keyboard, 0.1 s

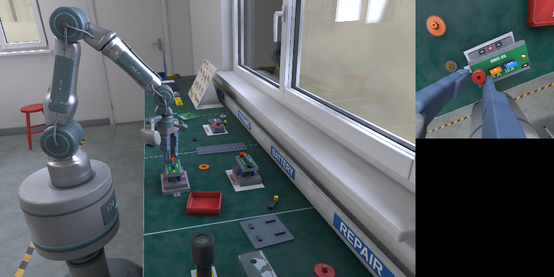R -183 534 1078, -3 100 -7, -47 -8 -88, 31. Base. Camera 629, -2 39 92, 100 5 0

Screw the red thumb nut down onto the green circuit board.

> w1 x11
